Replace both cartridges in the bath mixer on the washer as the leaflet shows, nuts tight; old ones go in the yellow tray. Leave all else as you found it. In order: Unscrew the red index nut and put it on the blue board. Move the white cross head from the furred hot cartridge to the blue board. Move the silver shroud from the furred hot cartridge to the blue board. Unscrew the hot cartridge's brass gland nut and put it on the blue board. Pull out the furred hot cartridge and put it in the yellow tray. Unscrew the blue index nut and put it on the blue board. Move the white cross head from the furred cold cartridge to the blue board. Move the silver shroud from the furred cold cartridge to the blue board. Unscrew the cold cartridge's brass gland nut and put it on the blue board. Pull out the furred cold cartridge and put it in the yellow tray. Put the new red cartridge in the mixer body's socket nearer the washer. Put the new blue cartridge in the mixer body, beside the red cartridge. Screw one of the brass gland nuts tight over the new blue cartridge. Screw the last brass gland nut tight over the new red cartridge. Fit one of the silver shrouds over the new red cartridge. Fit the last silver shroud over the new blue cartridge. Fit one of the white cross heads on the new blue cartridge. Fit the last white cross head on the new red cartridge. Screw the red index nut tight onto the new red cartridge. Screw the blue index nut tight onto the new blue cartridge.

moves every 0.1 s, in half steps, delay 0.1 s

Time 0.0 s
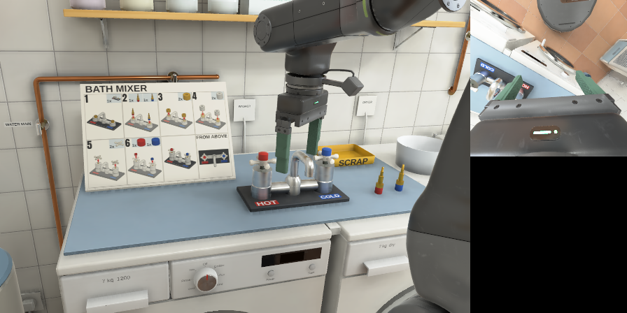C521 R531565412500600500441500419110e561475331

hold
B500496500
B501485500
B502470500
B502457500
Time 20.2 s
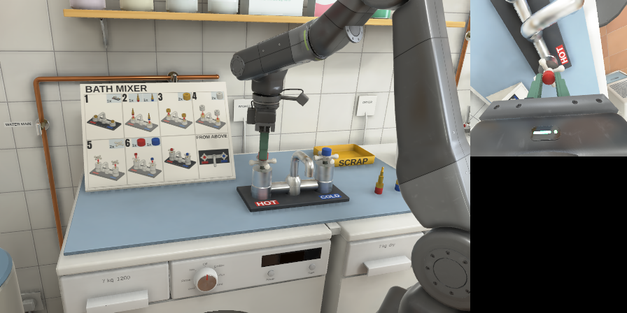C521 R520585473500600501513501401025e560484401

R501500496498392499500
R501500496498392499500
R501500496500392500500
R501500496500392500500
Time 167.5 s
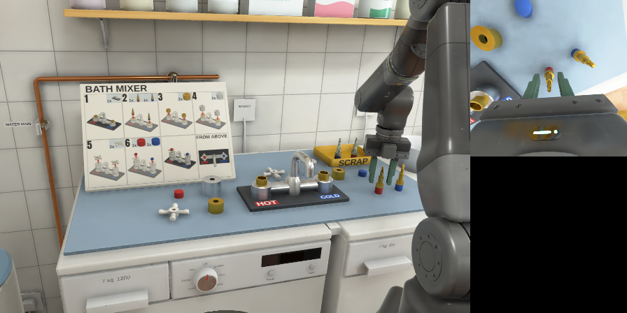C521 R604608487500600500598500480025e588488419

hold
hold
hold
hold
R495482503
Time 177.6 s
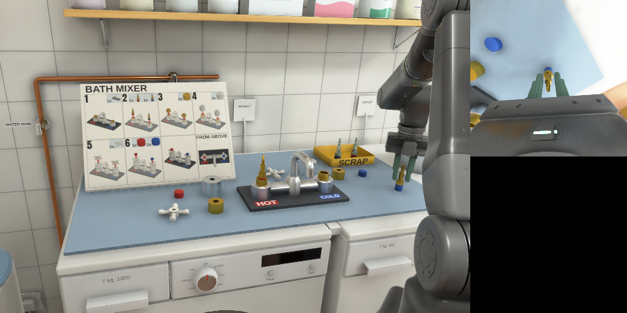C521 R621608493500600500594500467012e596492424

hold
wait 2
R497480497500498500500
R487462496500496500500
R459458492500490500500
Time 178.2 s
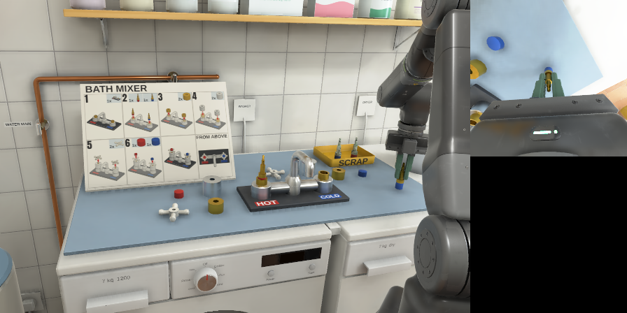C521 R620604493500600500595500469012e595490422

R428462490500486500500
R410466487500482500500
R403468484500480500500
R399470483500478500500
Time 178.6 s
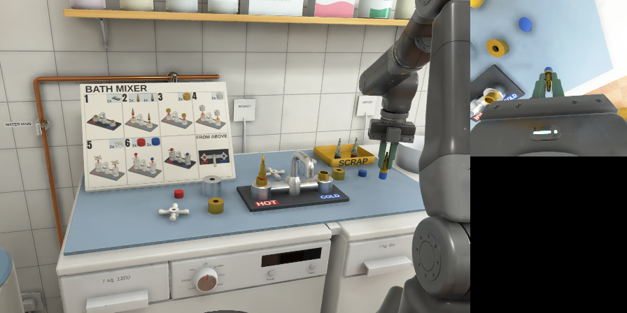C521 R601596490501600500598499481012e587486414

R398472485500478500500
R398474485499478502500
R400478486499476502500
R406480486501478502500
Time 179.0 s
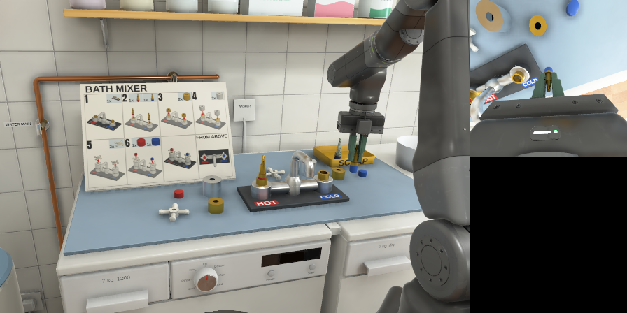C521 R579591487501600500600499499012e579484408

R417486486499480502500
R437494488500482500500
R457500492500486500500
R478500496499492502500
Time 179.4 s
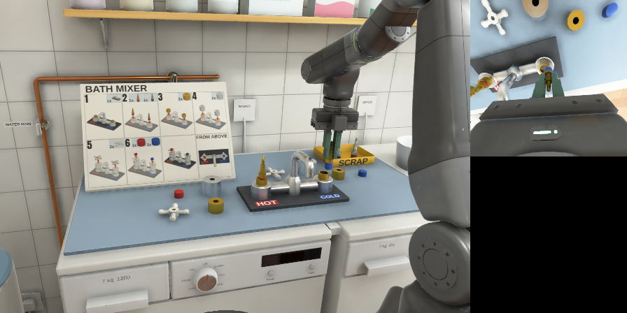C521 R564589485501600500599499513012e575483406

hold
hold
hold
R501506496
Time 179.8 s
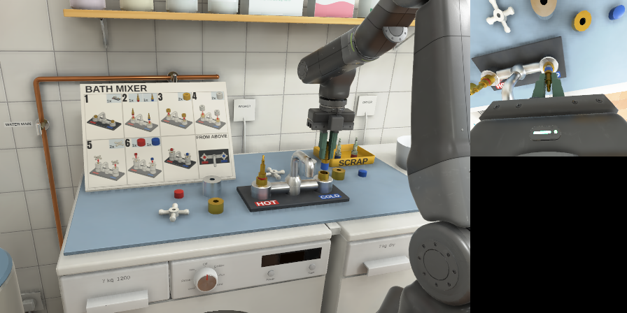C521 R563589485500600499599500514012e575483406

R499512496
R499514498
R501514498502500499500
hold
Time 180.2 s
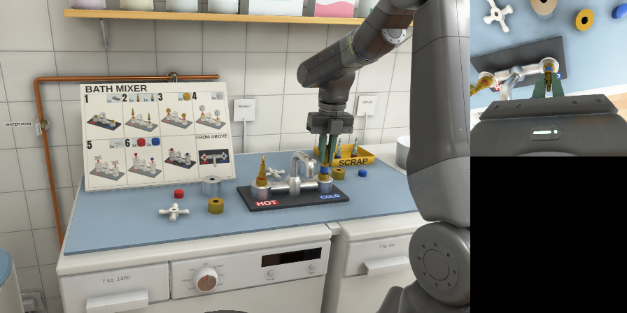C521 R563593485500600500599500514012e574484408

R501500496500500500500
hold
hold
R499504498
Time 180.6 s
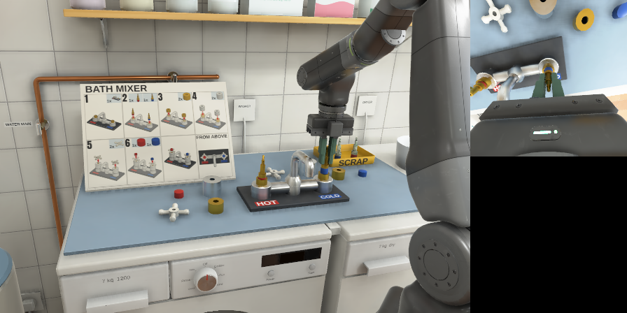C521 R563593485500600500599500514012e574484408

R499512498
R501514498
R501510498
R501504498
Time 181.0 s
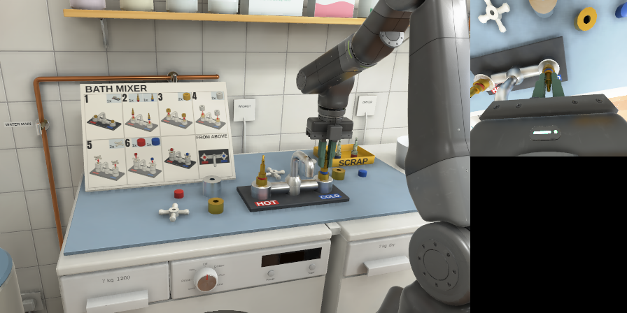C521 R563596485500600500599500514012e573485409

hold
hold
R501500498500500500524
hold
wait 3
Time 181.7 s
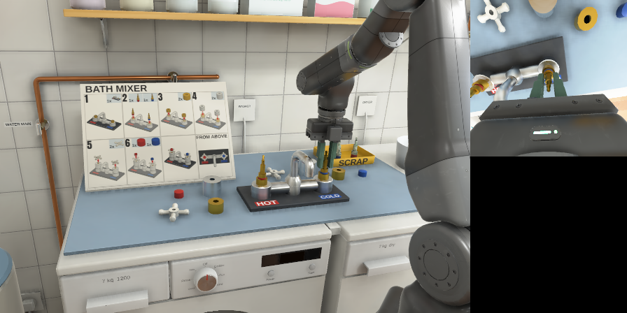C521 R563596485500600500599500514036e573485410

hold
R499484498
R499460498
R501444496
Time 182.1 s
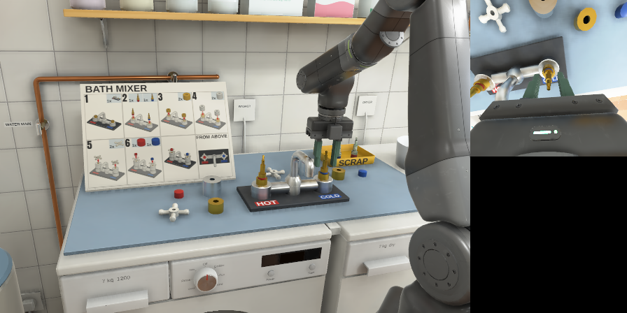C521 R563592485500600500599500514036e574484408

R501436496
R505444504500500500522
R512460516500502500500
R525480536500506500500
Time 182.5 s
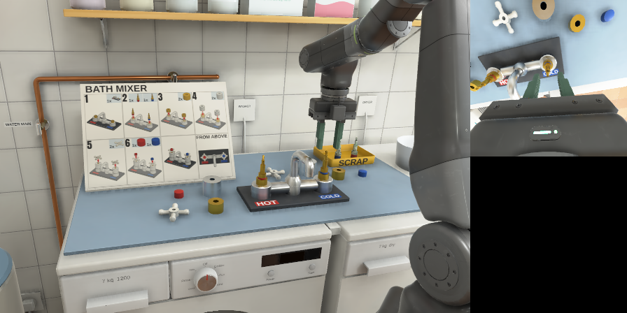C521 R565581487500600500599500513036e576482404

R539496559500510500500
R548512570500512500500
R550530571500514500500
R546546563500512500500
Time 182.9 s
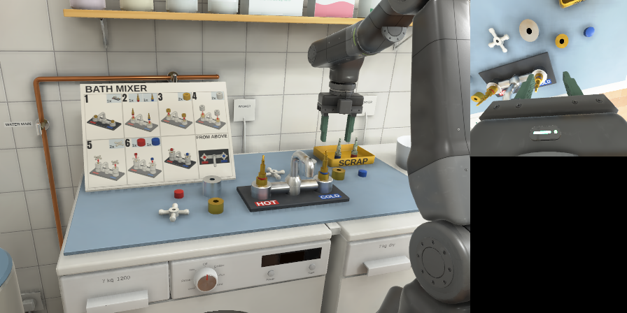C521 R574583501500600500600500504058e577488417

R538560555502510499500
R528568541502508499500
R518568524
R511558512502504501500
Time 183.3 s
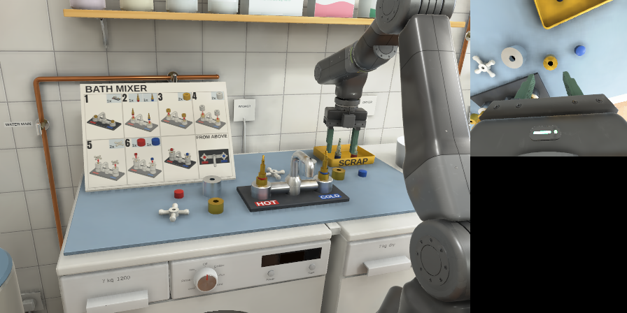C521 R581598511500600500600500499058e578496430

R505544504502506501500
R502528499500506500500
hold
hold
